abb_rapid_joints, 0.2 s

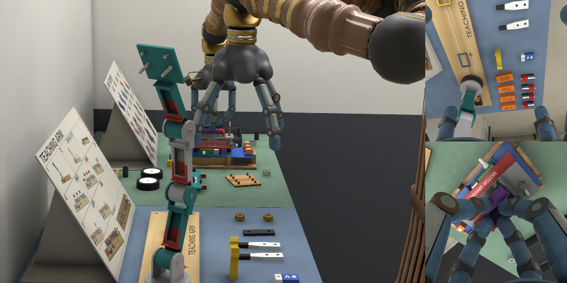R joints -40 100 112 123 -87 -66 6, 546 -353 131, 0 0 -100, 5 -100 0, 19, tips 0 -24 179, 18 0 180, 0 15 178, -19 0 179. L joints 75 88 -81 135 95 -98 99, 479 333 287, 0 0 -100, -78 -63 0, 195, tips 0 110 179, 110 0 179, 0 -110 179, -110 0 179. Torso joints 391. Base. Camera 506 1751 652, 2 -96 -27, -100 -2 2
T_ROB_R: MoveAbsJ [-39.6,100.4,111.8,122.6,-86.9,-66.0,5.6], vmax, fine, tool0;
T_ROB_R: g_MoveTo 19.0;
T_ROB_R: Set_thumb [0.0,-23.7,179.4];
T_ROB_R: Set_index [17.9,0.0,179.5];
T_ROB_R: Set_middle [0.1,15.0,178.0];
T_ROB_R: Set_ring [-19.3,0.0,179.4];
T_ROB_L: MoveAbsJ [75.4,88.3,-80.6,134.9,95.3,-97.6,98.6], vmax, fine, tool0;
T_ROB_L: g_MoveTo 195.4;
T_ROB_L: Set_thumb [0.0,109.8,178.8];
T_ROB_L: Set_index [109.8,0.0,178.8];
T_ROB_L: Set_middle [0.0,-109.8,178.8];
T_ROB_L: Set_ring [-109.8,0.0,178.8];
Set_torso [390.7];
Set_base [0.0,0.0,0.0];

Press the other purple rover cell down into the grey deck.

T_ROB_R: MoveAbsJ [-39.2,99.5,112.7,122.2,-85.8,-65.9,5.4], vmax, fine, tool0;
T_ROB_R: g_MoveTo 14.6;
T_ROB_R: Set_thumb [0.0,-22.7,178.4];
T_ROB_R: Set_index [11.9,0.0,178.6];
T_ROB_R: Set_middle [0.1,12.0,179.0];
T_ROB_R: Set_ring [-13.3,0.0,178.4];
T_ROB_L: MoveAbsJ [75.2,88.4,-80.6,134.8,95.3,-97.6,98.6], vmax, fine, tool0;
Set_base [0.1,-0.1,0.0];
